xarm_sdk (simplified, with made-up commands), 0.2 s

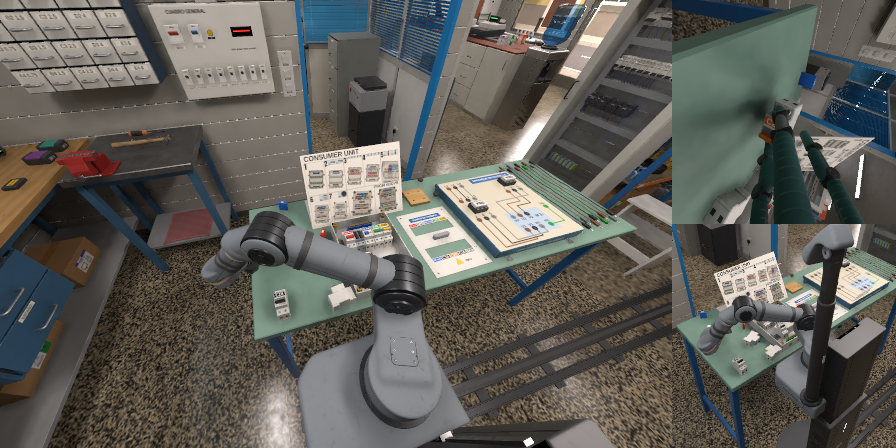R 617 186 65, 71 -49 -50, 70 57 43, 53. Base. Camera 16 145 734, 65 -21 -73, -30 -95 0
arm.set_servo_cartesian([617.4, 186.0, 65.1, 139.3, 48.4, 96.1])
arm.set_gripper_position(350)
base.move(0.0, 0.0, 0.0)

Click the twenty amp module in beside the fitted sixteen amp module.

arm.set_servo_cartesian([617.4, 186.0, 71.1, 138.9, 48.6, 95.8])
arm.set_gripper_position(264)
